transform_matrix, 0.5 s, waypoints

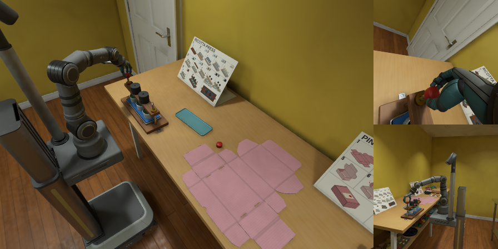R 404 277 1065, 0 0 -100, 81 58 0, 24, tips 10 21 104, 20 56 105, 5 59 105. Base. Camera 47 -860 1780, 40 58 -71, 82 -57 0
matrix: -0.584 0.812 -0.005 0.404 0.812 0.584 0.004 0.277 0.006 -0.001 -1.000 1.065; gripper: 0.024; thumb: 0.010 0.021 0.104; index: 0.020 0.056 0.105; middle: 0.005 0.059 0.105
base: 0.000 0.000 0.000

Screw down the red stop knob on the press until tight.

matrix: -0.215 0.977 -0.002 0.405 0.977 0.215 0.004 0.277 0.004 -0.001 -1.000 1.065; gripper: 0.008; thumb: 0.017 0.046 0.095; index: 0.018 0.045 0.102; middle: 0.004 0.046 0.100
